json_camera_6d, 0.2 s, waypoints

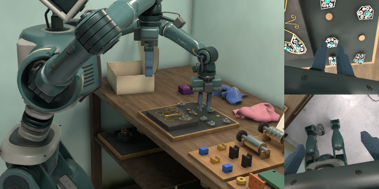R 21 -83 1367, -1 94 35, -4 35 -94, 110. L 238 51 1823, -2 94 35, 99 -3 13, 19. Base. Camera 1567, 1 -94 -35
{"right": {"position": [0.021, -0.083, 1.367], "rotation": [0.999, 0.027, -0.036, -0.043, 0.346, -0.937], "gripper": 0.110}, "left": {"position": [0.238, 0.051, 1.823], "rotation": [-0.130, -0.347, 0.929, 0.991, -0.026, 0.129], "gripper": 0.019}, "base": [0.000, 0.000, 0.000]}

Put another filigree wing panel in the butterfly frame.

{"right": {"position": [0.021, -0.083, 1.367], "rotation": [0.999, 0.027, -0.036, -0.043, 0.346, -0.937], "gripper": 0.110}, "left": {"position": [0.238, 0.055, 1.825], "rotation": [-0.128, -0.347, 0.929, 0.992, -0.027, 0.126], "gripper": 0.019}, "base": [0.000, 0.000, 0.000]}
